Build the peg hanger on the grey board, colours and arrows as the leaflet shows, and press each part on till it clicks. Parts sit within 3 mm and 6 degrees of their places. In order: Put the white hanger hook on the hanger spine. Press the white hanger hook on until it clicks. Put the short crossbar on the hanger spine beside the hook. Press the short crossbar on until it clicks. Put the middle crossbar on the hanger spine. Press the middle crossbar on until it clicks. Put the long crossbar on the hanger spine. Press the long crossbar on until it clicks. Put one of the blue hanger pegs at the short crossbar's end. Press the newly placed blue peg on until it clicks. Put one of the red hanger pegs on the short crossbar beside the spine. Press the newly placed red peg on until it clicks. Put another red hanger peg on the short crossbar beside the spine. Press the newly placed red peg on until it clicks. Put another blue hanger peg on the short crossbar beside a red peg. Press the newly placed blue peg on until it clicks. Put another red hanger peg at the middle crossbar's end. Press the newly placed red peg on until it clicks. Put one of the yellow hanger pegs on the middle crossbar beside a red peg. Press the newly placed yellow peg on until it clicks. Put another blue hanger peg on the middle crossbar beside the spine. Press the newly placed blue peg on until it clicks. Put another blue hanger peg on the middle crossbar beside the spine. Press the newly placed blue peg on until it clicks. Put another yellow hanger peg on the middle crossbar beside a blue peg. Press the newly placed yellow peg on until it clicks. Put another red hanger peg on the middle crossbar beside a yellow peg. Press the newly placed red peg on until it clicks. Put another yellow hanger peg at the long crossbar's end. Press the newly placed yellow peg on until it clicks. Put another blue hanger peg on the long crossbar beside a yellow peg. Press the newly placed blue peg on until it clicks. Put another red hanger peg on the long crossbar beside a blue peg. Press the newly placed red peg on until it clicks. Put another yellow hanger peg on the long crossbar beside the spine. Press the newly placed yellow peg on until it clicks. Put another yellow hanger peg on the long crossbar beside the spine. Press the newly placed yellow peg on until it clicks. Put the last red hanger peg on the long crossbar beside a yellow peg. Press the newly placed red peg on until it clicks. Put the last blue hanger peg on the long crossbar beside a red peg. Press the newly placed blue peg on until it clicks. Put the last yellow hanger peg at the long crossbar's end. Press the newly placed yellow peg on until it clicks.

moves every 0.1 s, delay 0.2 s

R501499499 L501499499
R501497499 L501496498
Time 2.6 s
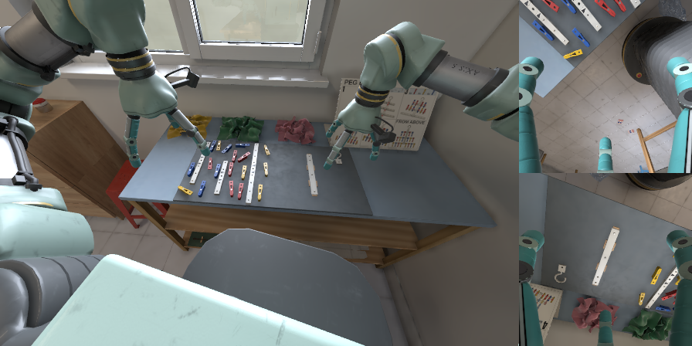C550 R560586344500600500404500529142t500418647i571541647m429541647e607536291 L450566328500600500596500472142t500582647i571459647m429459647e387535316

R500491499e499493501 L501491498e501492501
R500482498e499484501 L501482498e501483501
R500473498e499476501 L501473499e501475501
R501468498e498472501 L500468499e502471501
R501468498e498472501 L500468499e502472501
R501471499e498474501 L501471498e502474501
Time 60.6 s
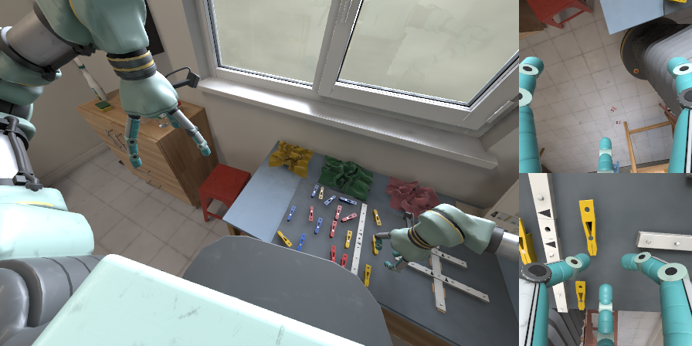C550 R604654293500600501564501423041t500471647i524514646m475514647e641563240 L450565328500600500596500472142t500582647i571459647m429459647e387535316

R477510510502481503500
R490505503
hold
hold
hold
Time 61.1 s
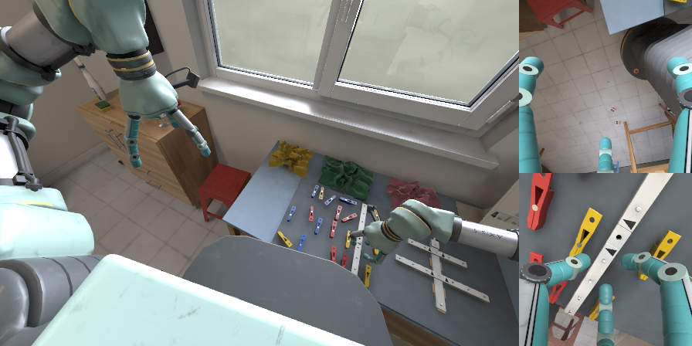C550 R591658299494600503588507453041t500471647i524514646m475514647e637567252 L450566328500600500596500472142t500582647i571459647m429459647e387535316

hold
hold
hold
R501499499
hold
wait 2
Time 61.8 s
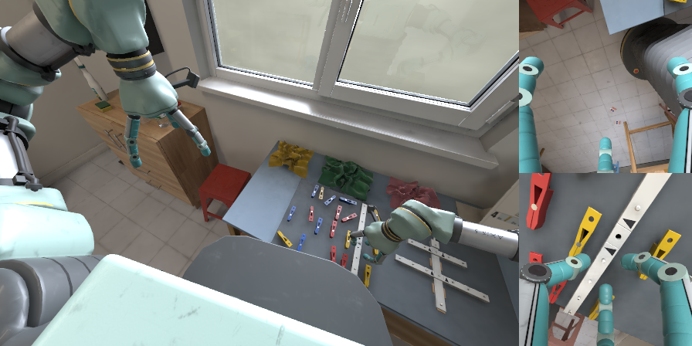C550 R591658299494600503588507453041t500471647i524514646m475514647e637567251 L450566328500600500596500472142t500582647i571459647m429459647e387535316

R500507499
R499514499
R499516499
R499511499
R501505499
hold
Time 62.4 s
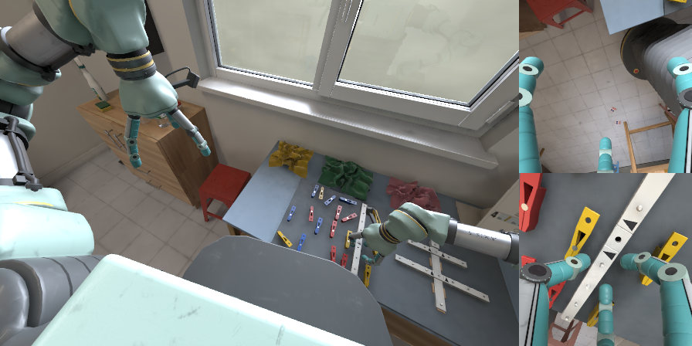C550 R591662299494600503588507453041t500471647i524514646m475514647e636569252 L450566328500600500596500472142t500582647i571459647m429459647e387535316

R501500499
R501500499
hold
Rm500501500
hold
Rt500507500i495497500m500501500
R500499499t500505502m506498501
Rt500505502i496497501m505499501
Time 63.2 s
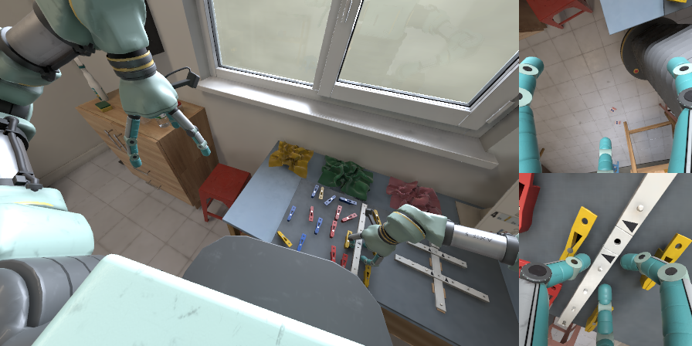C550 R591664299494600503588507453040t500471647i524514646m475513647e636570252 L450566328500600500596500472142t500582647i571459647m429459647e387535316

Rt500506501i496497501m506500501
Rt500506501i498499500m507500500
Rt500506501i499500500m509499499
Rt500506500i500499498m510498497
Rt500508499i501499498m509497496
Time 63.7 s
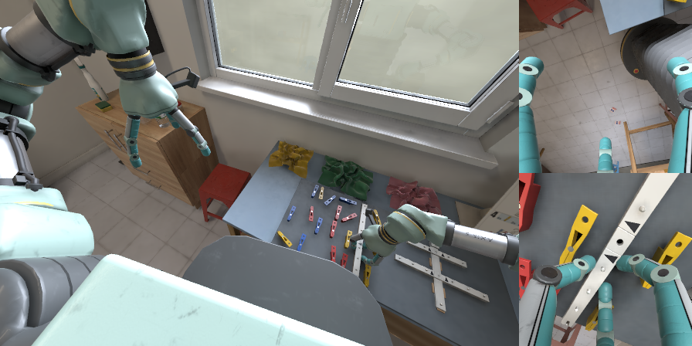C550 R591664299494600503588507452031t500479649i520512648m477513648e636570252 L450566328500600500596500472142t500582647i571459647m429459647e387535316

Rt500512497i502498499m504496498
Rt500514495i502497499m498495498
Rt500517492i501496500m494494499
Rt500517492i500494500m492496499
hold
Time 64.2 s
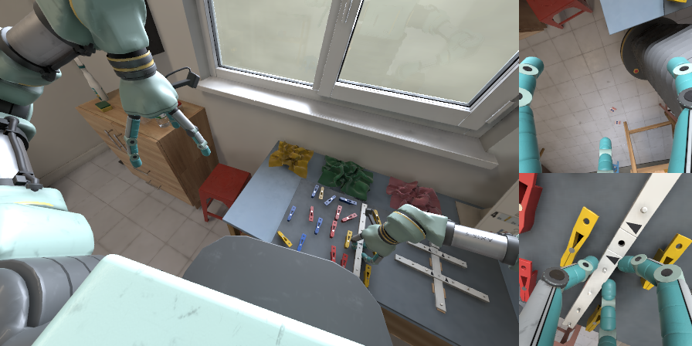C550 R591664299494600503588507453025t500482651i520513646m485514646e636570252 L450566328500600500596500472142t500582647i571459647m429459647e387535316

Rt500511496i500496501m496495502
Rt500514494i500493500m499492501
R500498498t500516493i499491500m500491501
R500495499t500517492i498490499m500491501
R500491499i497489498
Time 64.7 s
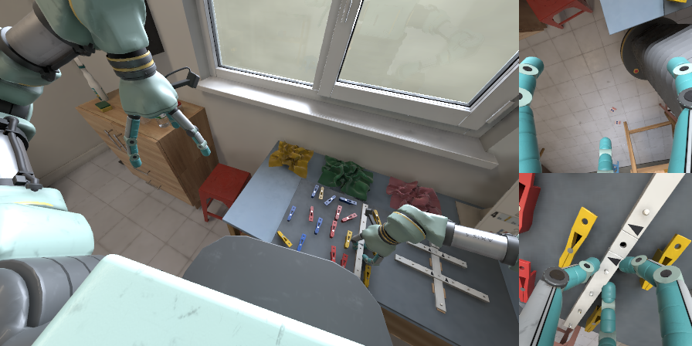C550 R591664299494600503588507453027t500484650i520515647m482515646e636570252 L450566328500600500596500472142t500582647i571459647m429459647e387535316

R500486499t500517491i496489496m501491499e502489501
R500481499e502487501
R499478499
R499483499
hold
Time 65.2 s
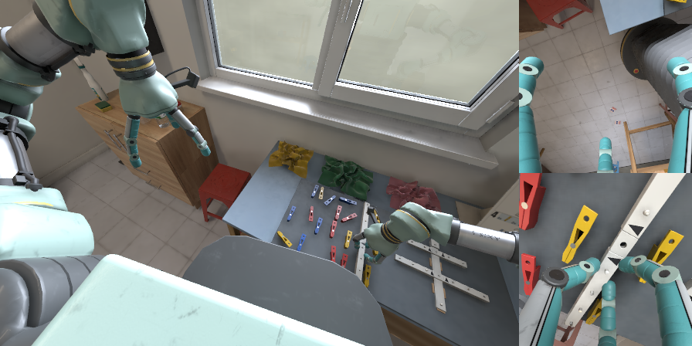C550 R591660299494600503588507453026t500484649i519514647m482515648e637567251 L450565328500600500596500472142t500582647i571459647m429459647e387535316

hold
hold
R506492494500506500500
R512485488500514500500
R520485480499525499500
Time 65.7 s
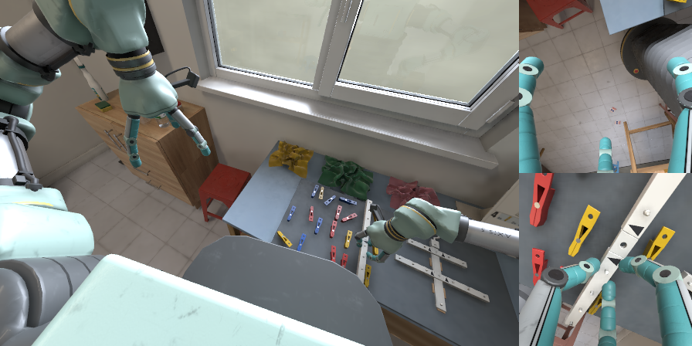C550 R591656299494600503588507452026t500484649i519514647m482515648e637565251 L450565328500600500596500472142t500582647i571459647m429459647e387535316

R525492476499531499500
R529498472498535499500
R530499472498536499500
R530499472498536499500
R529499472498536499500
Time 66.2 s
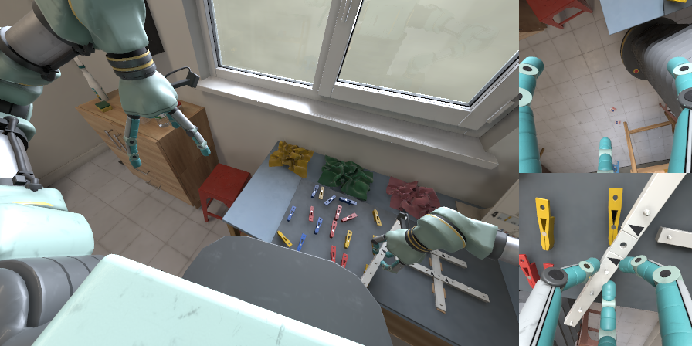C550 R601652290496600504561505421026t500484649i519514647m482515648e641563238 L450565328500600500596500472142t500582647i571459647m429459647e387535316

R529499471498536500500
R529498472498536500500
R529499472498536500500
R529501472498536500500
R529507471498536500500
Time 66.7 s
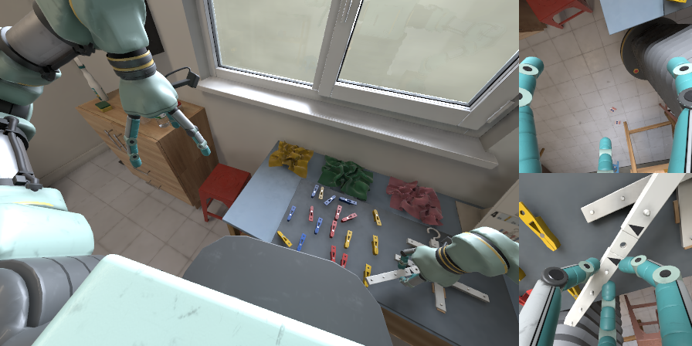C550 R615652277498600502509502400026t500484649i519514647m482515648e643562221 L450565328500600500596500472142t500582647i571459647m429459647e387535316

R529512473498535500500
R525516476498530500500
R519515481499523501500
R511510488500514500500
hold
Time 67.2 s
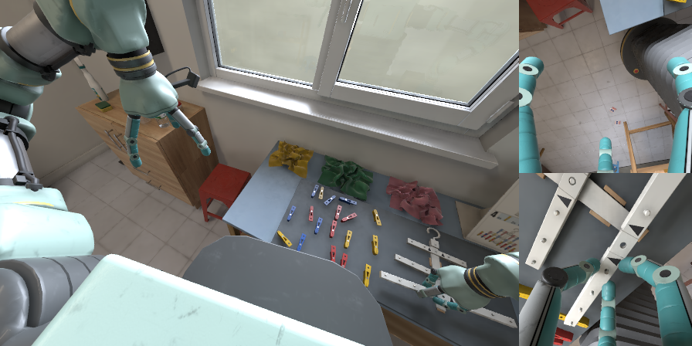C550 R627657266498600500458499409026t500484649i520514647m482515648e643560209 L450565328500600500596500472142t500582647i571459647m429459647e387535316

hold
hold
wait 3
R498498500
hold
hold
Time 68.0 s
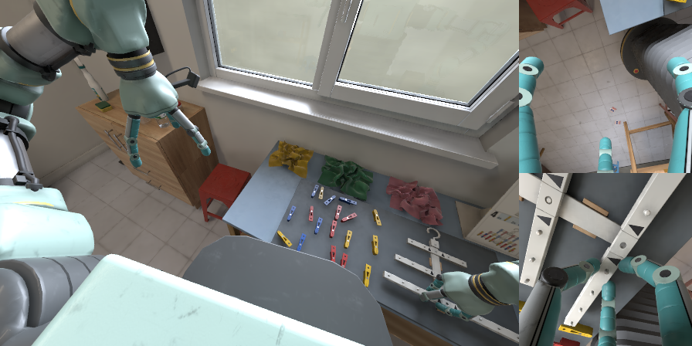C550 R629659264498600500451499413026t500484649i520514647m482515648e643560207 L450565328500600500596500472142t500582647i571459647m429459647e387535316

hold
R499501499
R499503498
R500505498
R500505498
R499504499
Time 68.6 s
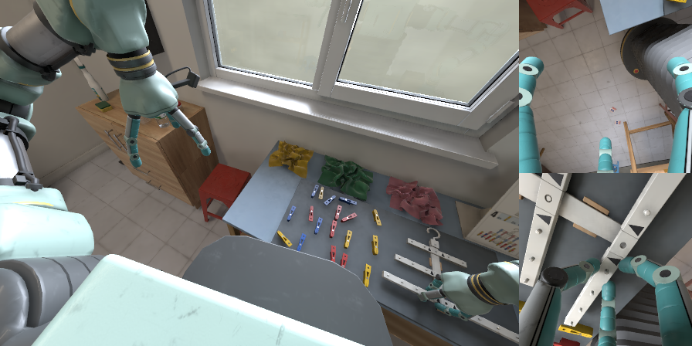C550 R629660264498600500451499413026t500484649i520514647m482515648e643560207 L450565328500600500596500472142t500582647i571459647m429459647e387535316

R499503499
R499503500
R499503499
R499502499
hold
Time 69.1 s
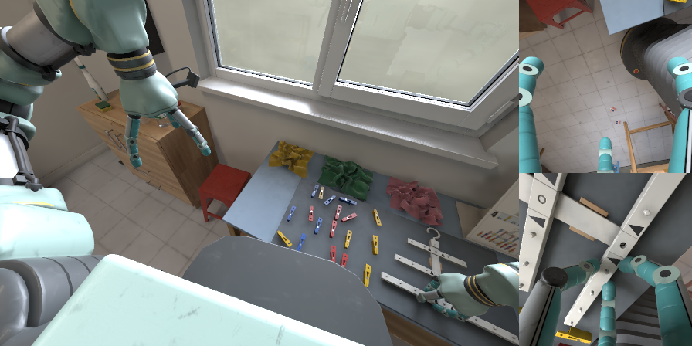C550 R629662264498600500451499413026t500484649i520514647m482515648e643561208 L450565328500600500596500472142t500582647i571459647m429459647e387535316

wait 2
R499499498t500509496i498495498m501496499
R498500497t500501500i499500500m501500500
R497500497500499499500t500499500i501501500m498501500
R496499497500497498500t500497500i503501500m497501500
R495499499t500497499i504502500m495502500
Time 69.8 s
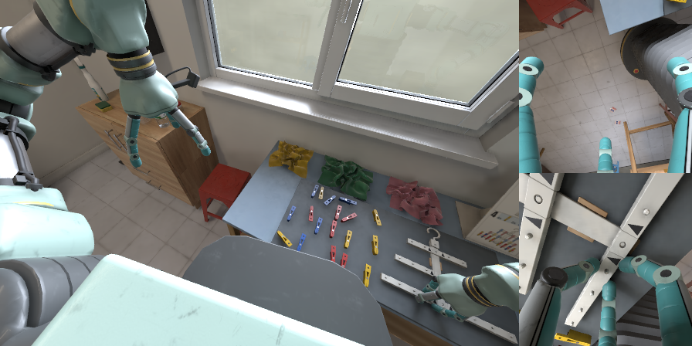C550 R629663263498600500451499413027t500484649i520515647m483516648e643561209 L450565328500600500596500472142t500582647i571459647m429459647e387535316

R492499501t500492498i505502500m494501500
R481499509t500493497i502499499m498498499
R469499515t500496498i499497500m501495499e501508524
R460499521t500501499i496495500e501510533
R459498522m502496500
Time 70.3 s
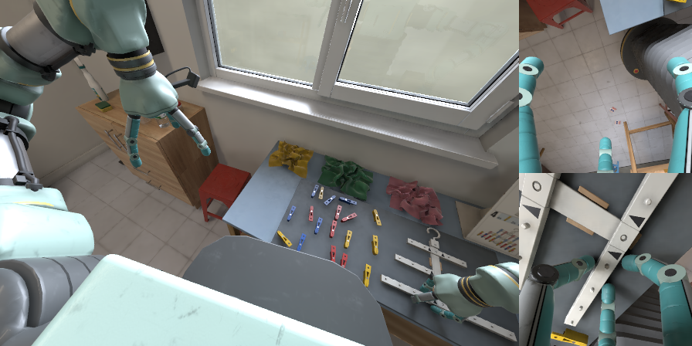C550 R626664264500600500453500412039t500475648i524517647m477517648e643562210 L450565328500600500596500472142t500582647i571459647m429459647e387535316

R459498521
R461498520t500501500
R471498514
R484496507
R496490500
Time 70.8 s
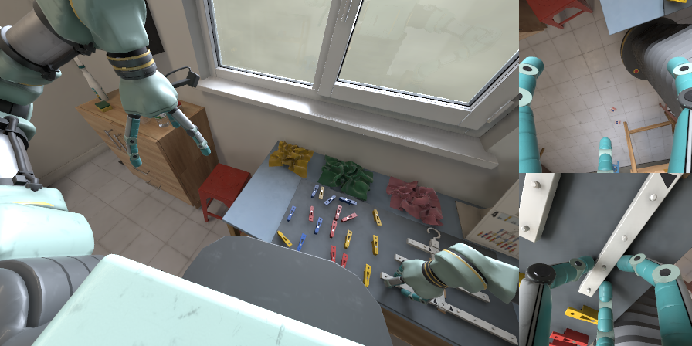C550 R608663273500600500453500412031t500476647i520512647m479512647e643567224 L450565328500600500596500472142t500582647i571459647m429459647e387535316

R504485497
R513486491498500501500
R523491484497500502500
R536496474494500503500
R546498468493500503500
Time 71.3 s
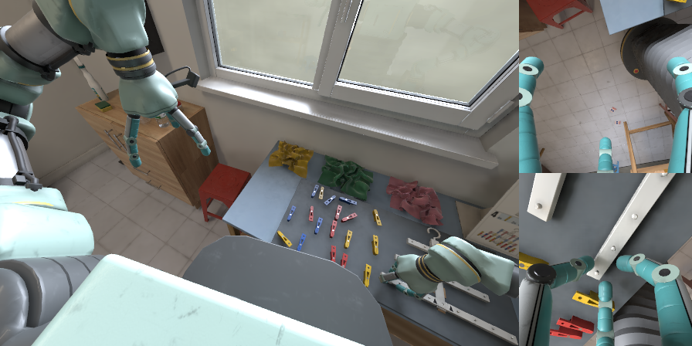C550 R606659274499600500453500412031t500476647i520512647m480512647e643566225 L450565328500600500596500472142t500582647i571459647m429459647e387535316

R552498464492500504500
R553497464493500504500
R546497468494500503500
R535497475495500502500
R520498485
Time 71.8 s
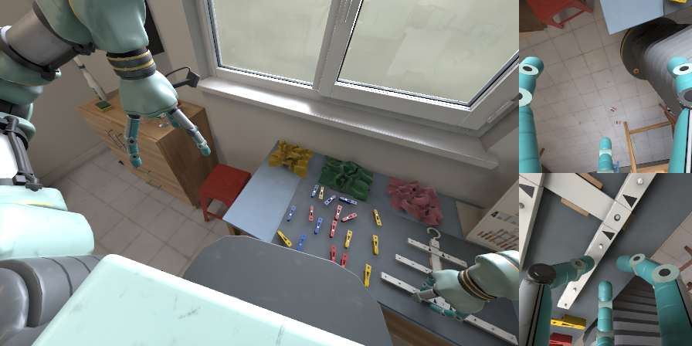C550 R625659261494599489453488412031t500477647i520512647m480512647e643560210 L450565328500600500596500472142t500582647i571459647m429459647e387535316

R508498493
R501499498499500500500
hold
hold
R499501499
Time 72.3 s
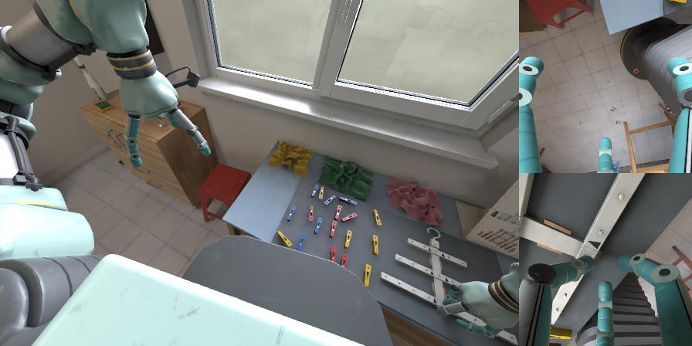C550 R635658254492599485454483413031t500477647i520512647m480512647e642559206 L450565328500600500596500472142t500582647i571459647m429459647e387535316

R499504499
R499508499
R499512500
R499513499
R498515497
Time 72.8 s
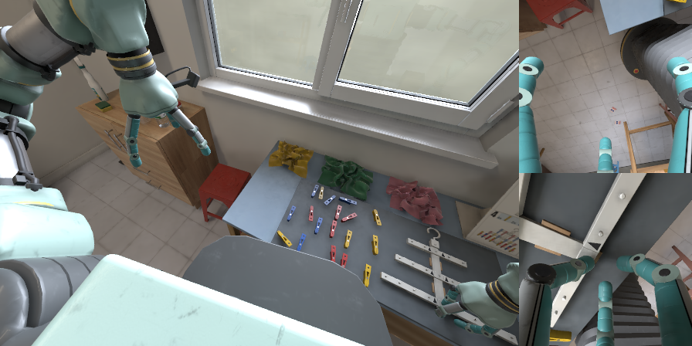C550 R635660254492598485454482413031t500477647i520512647m480512647e642559207 L450565328500600500596500472142t500582647i571459647m429459647e387535316

R497514495t500494504
Rt500492505
R496511494t500489506
Rt500487507
Rt500485508
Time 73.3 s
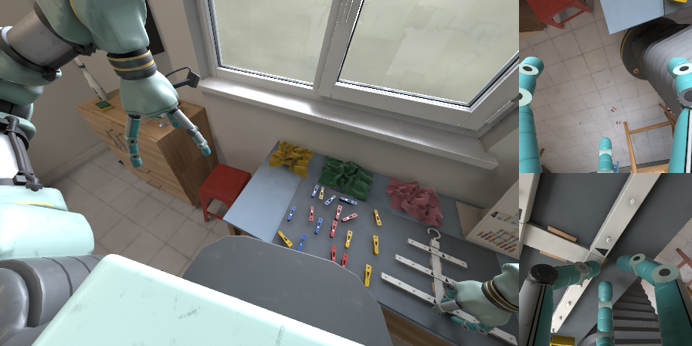C550 R636662256493599487453485413025t500485642i520512647m480512647e643560208 L450566328500600500596500472142t500582647i571459647m429459647e387535316

R496509493t500480508i502501499m498501499
R496498493t500478508
R496487496t500476508i502501500m498501500
R493480509499499501500t500477507
R488478526501499500500
R480483544502499499500t500504499e504501533
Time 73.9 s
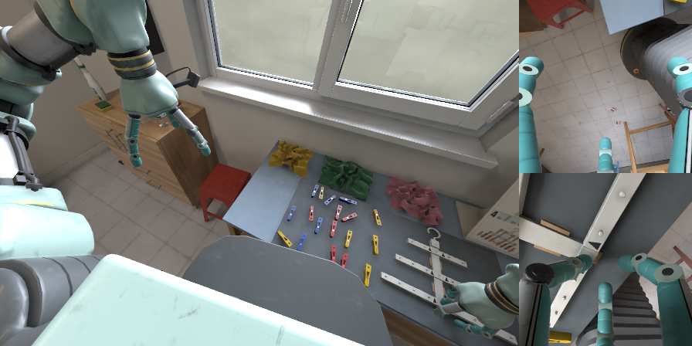C550 R635659254492599485453483413039t500468649i522513646m478513646e643559207 L450565329500600500596500472142t500582647i571459647m429459647e387535317

R474491555503499499500t500513497e503505547
R471496563503499498500t500514496e501508557
R470498564503499498500
R470498565504499498500
R470498564504499498500
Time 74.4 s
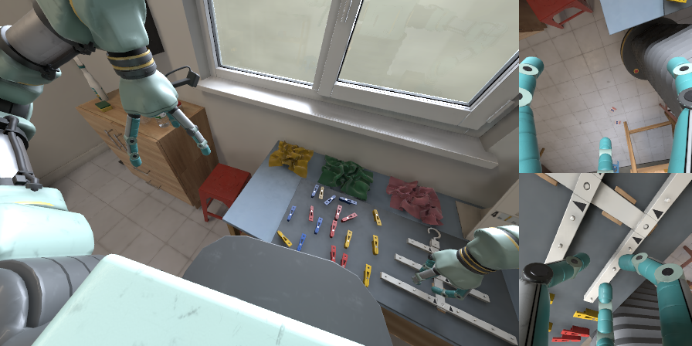C550 R625654276494599489454487412037t500472648i522513647m477513647e644561220 L450565328500600500596500472142t500582647i571459647m429459647e387535316

R471499564504500498500
R470499564504500498500
R470499564504499498500
R470498564505499498500
R471498564505499498500
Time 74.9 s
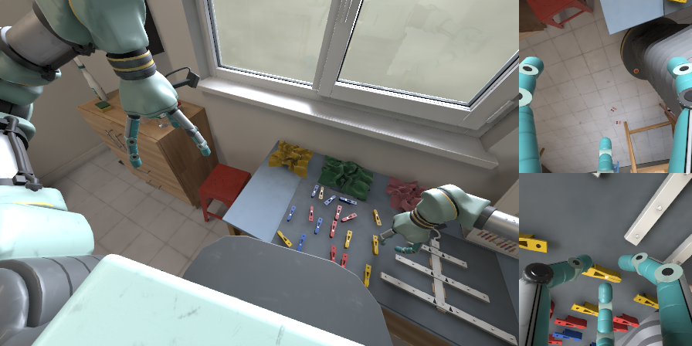C550 R613654305497600494455493411036t500474647i522513647m477513647e639566246 L450565328500600500596500472142t500582647i571459647m429459647e387535316

R471499564504499498500
R471501564504499498500
R471504563504499498500
R475509554504499498500
R480512542504499499500
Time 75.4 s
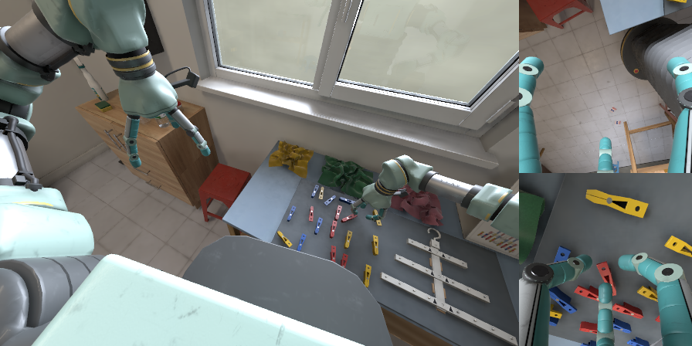C550 R600655334500600499456499410036t500474647i522513647m477513647e626570271 L450565328500600500596500472142t500582647i571459647m429459647e387535316

R489510523
R496505509
hold
hold
hold
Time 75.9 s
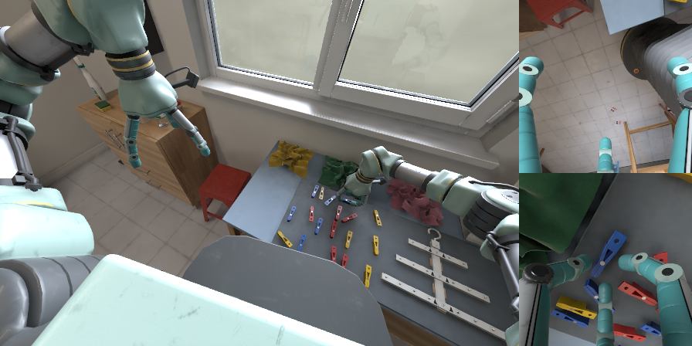C550 R594659349501600503457503410036t500474647i522513647m477513647e614574284 L450565328500600500596500472142t500582647i571459647m429459647e387535315

hold
hold
hold
R501499498
hold
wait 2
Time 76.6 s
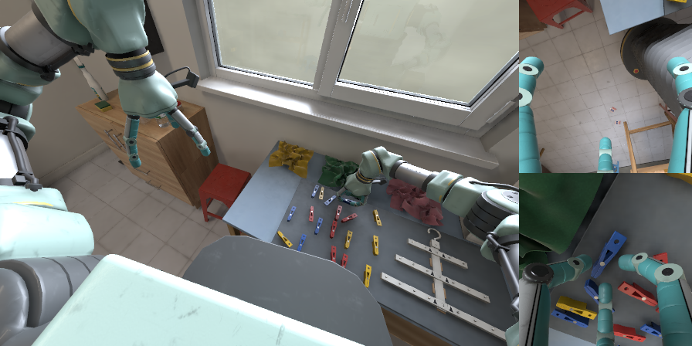C550 R594659349501600503457503410036t500474647i522513647m477513647e614574284 L450565328500600500596500472142t500582647i571459647m429459647e387535315

R500505499t500505500i496498500m504498500
R500511499i495497500m505497500
R500513498t500505500m505497500
R500510499t500505500i495497500m505497500
Rt500505500i495497500m505497500
R500501499t500503499i496497498m505497498
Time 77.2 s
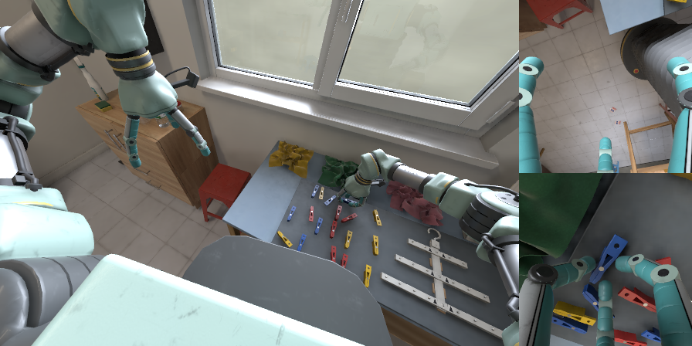C550 R594662349501600503457503410027t500478647i518511647m481511647e613576284 L450565328500600500596500472142t500582647i571459647m429459647e387535316

Rt500506497i492495496m508495496
Rt500509496i490494494m510493494
R500497498m508494495
R500494498t500510496i494494497
R500488499i498495499m502495499
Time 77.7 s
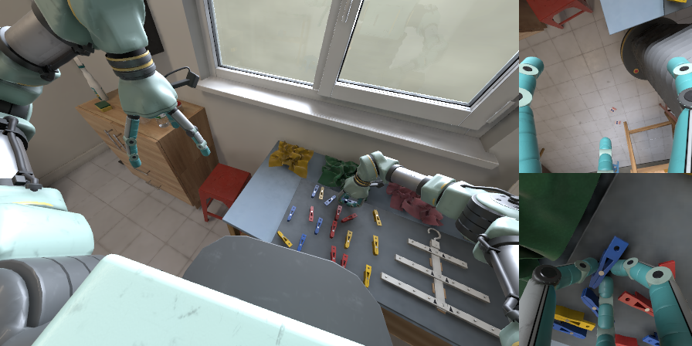C550 R594664349501600503457503410014t500482646i511508645m489508645e612577284 L450565328500600500596500472142t500582647i571459647m429459647e387535316

R502483497500499499500i499494499
R510479490500494499500
R522479479500488500500
R537484467501481500500i499493498m502494498
R547491457501475500500
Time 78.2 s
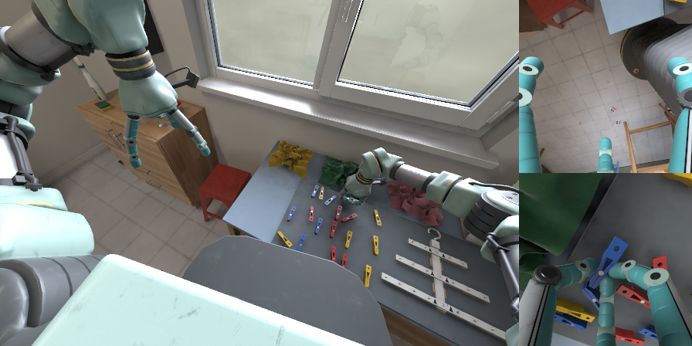C550 R595659348502600503459504409011t500482647i509508644m491507644e615574283 L450565328500600500596500472142t500582647i571459647m429459647e387535315

R553497451501471500500
R554499450501470500500i500493498m501493498
R554499450501470501500t500509496i496495497m504495497
R554499451501470500500
R554499451500470500500
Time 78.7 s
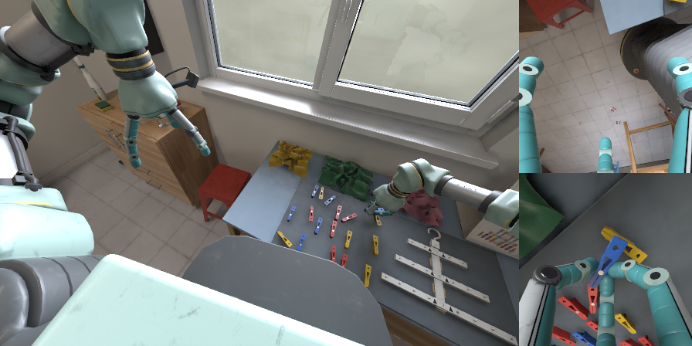C550 R614655330500600505495505400011t500482647i509507644m492507644e631568264 L450565328500600500596500472142t500582647i571459647m429459647e387535316

R554499451500470500500
R554499451501470501500
R554499451501470501500
R554499451501470500500
R553499451501470500500
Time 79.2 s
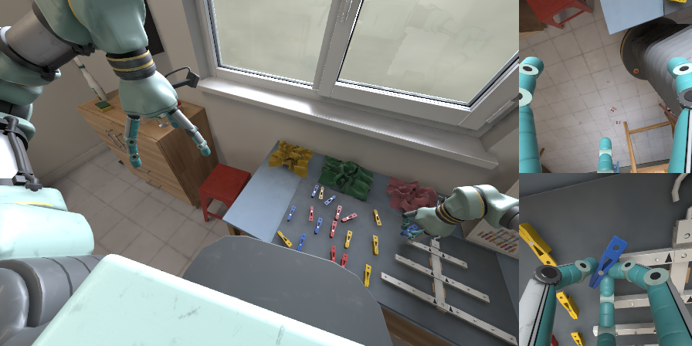C550 R638655309497600506540506409011t500482647i508507644m492507644e640564242 L450565328500600500596500472142t500582647i571459647m429459647e387535316

R553501451501470500500
R552504452501470501500
R545509459500474500500
R535512468500480500500
R520510481500488500500
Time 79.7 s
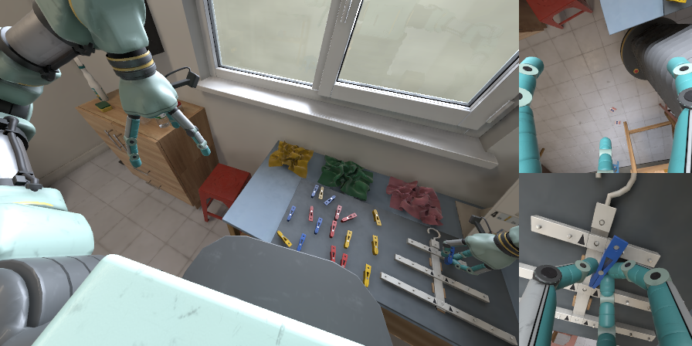C550 R662656287494600505576508436011t500482647i508507644m492507644e643563227 L450565328500600500596500472142t500582647i571459647m429459647e387535316

R508504491500494500500
hold
R499498499
hold
hold
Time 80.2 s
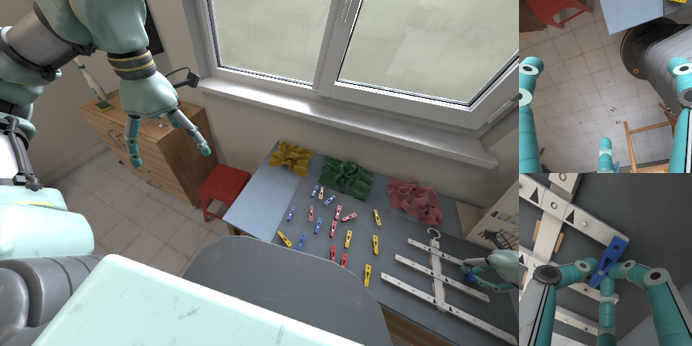C550 R672660279492600504587509451011t500482647i508507644m492507644e642565226 L450565328500600500596500472142t500582647i571459647m429459647e386535316

hold
hold
R498498500
R497498500
hold
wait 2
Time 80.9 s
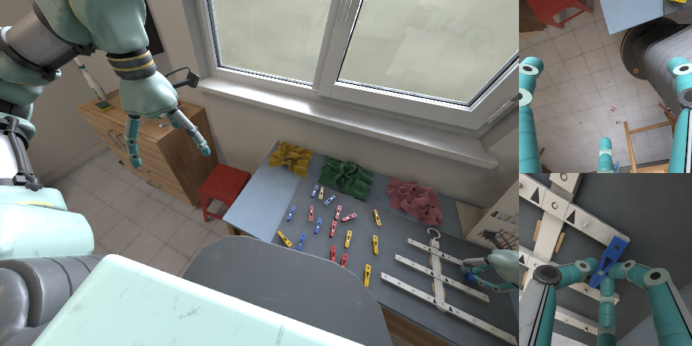C550 R671660279492600504587509451011t500482647i508507644m492507644e643565226 L450565328500600500596500472142t500582647i571459647m429459647e387535316

R500503499i497494497m503494497
R500507499501501501500
R500509499e499504510
R499506500e499503508
R499502500
hold
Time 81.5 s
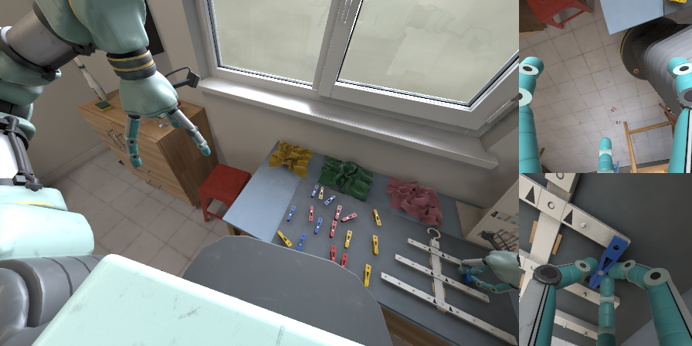C550 R672662279491600505586510451010t500482647i508507644m492507644e642566227 L450565328500600500596500472142t500582647i571459647m429459647e387535316

R499499499
hold
hold
R499499499t500505498i499497499m501497499
R498499498t500499500i499500500m501500500
R498498497t500498500i501501500m499501500
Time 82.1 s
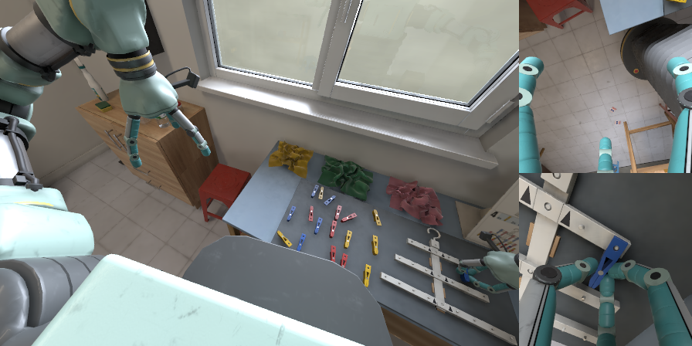C550 R672664279491600505586510451010t500482647i508507644m492507644e642566228 L450566328500600500596500472142t500582647i571459647m429459647e386535316

R497494497t500497500i503501500m497501500
R498485497t500497500i504502500m496502500
R501477500498500498500t500493500i509504501m490505501
R511479505494500489500i511505502m488505502
R519487511489500481500i510504502m489504502
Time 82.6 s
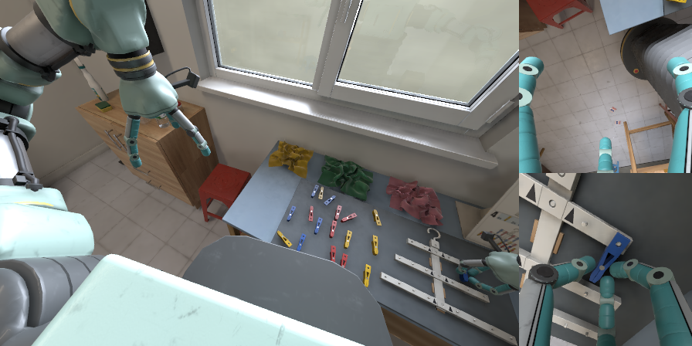C550 R671661278491600505586510451018t500477647i511509644m489509644e642565226 L450566328500600500596500472142t500582647i571459647m429459647e386535316

R519497512489500480500i507502502
R514502509492500486500i504501501m496501501
R507507504496500492500i503501501
R502511500
R500513498
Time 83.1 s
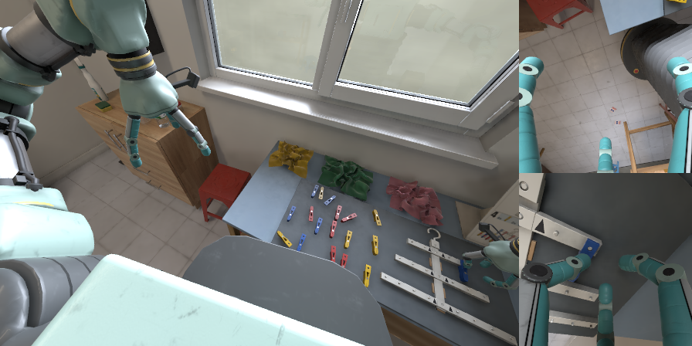C550 R679658281513599492586485451038t500472647i523513646m477513646e642563232 L450566328500600500596500472142t500582647i571459647m429459647e387535316

R500516497
hold
R503514496t500494502
Rt500492504
Rt500490505
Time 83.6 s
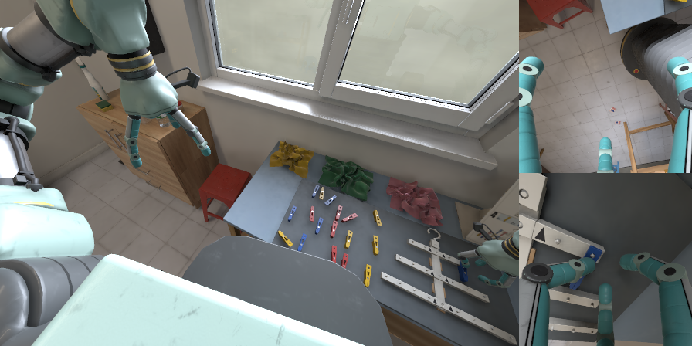C550 R680660283514599493586484451035t500478643i524514647m476513646e643565235 L450566329501600500596499472142t500582647i571459647m429459647e388535317

Rt500488506
R505510495t500493505i499499500m501500500
R504502495t500494503i496497499m504498499
R502492496t500499502i492495497m508496497
R490485502499503499500t500503500i488493496m511493496
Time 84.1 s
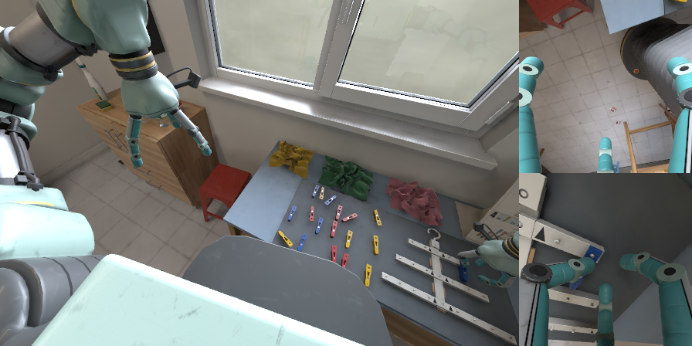C550 R680660283514599493586485451035t500478643i524514647m477513646e643565235 L450566329500600500596500472142t500582647i571459647m429459647e389535317

R473480512500506501500t500506498i491495496
R451482523502510502500t500498501i505503502m494503502
R438488530502513503500
R430495534503515503500e496497522
R429498536503515504500t500498501e495501527
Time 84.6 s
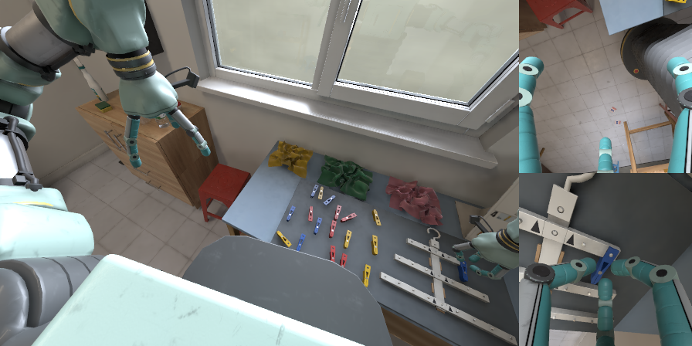C550 R668655287512599492582486444024t500478645i516509644m483509644e642561233 L450565328500600500596500472142t500582647i571459647m429459647e386535316

R429499535503516504500m499501501e493502531
R429500534503516504500
R429497535504516504500
R428498534504515504500
R428498534504515503500
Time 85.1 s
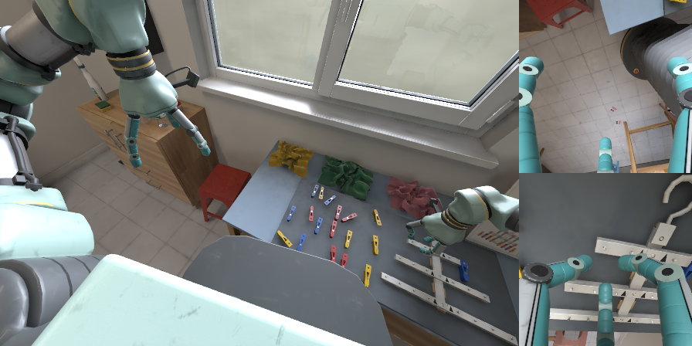C550 R637654303505600494567492426035t500474646i522512646m477513647e640561243 L450565328500600500596500472142t500582647i571459647m429459647e387535316

R429499535504515503500
R429501535504515503500
R431505534504515503500
R440510528504513502500
R453513522503511502500
